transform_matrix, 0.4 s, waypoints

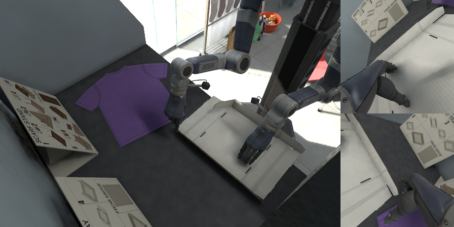R 574 -113 833, -16 -10 -98, 84 50 -19, 71, tips 15 -12 123, 16 104 124, 6 44 75, -10 40 66, -21 39 59. L 435 162 775, 2 0 -100, -100 -5 -2, 94, tips 18 7 125, 21 -103 125, 3 -101 125, -13 -105 121, -28 -104 103. Base. Camera 970 356 1738, -34 -47 -82, -77 64 -4
right matrix: -0.510 0.845 -0.163 0.574 0.860 0.500 -0.098 -0.113 -0.001 -0.190 -0.982 0.833; gripper: 0.071; thumb: 0.015 -0.012 0.123; index: 0.016 0.104 0.124; middle: 0.006 0.044 0.075; ring: -0.010 0.040 0.066; little: -0.021 0.039 0.059
left matrix: 0.045 -0.999 0.023 0.435 -0.999 -0.045 -0.004 0.162 0.005 -0.022 -1.000 0.775; gripper: 0.094; thumb: 0.018 0.007 0.125; index: 0.021 -0.103 0.125; middle: 0.003 -0.101 0.125; ring: -0.013 -0.105 0.121; little: -0.028 -0.104 0.103
base: 0.000 0.000 0.000

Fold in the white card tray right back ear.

right matrix: -0.511 0.832 -0.218 0.578 0.860 0.494 -0.130 -0.117 -0.001 -0.254 -0.967 0.799; index: 0.016 0.105 0.124
left matrix: 0.034 -0.999 -0.003 0.431 -0.999 -0.034 -0.005 0.162 0.005 0.003 -1.000 0.761; gripper: 0.096; thumb: 0.015 0.009 0.124; middle: 0.004 -0.104 0.126; ring: -0.013 -0.106 0.121; little: -0.028 -0.104 0.102
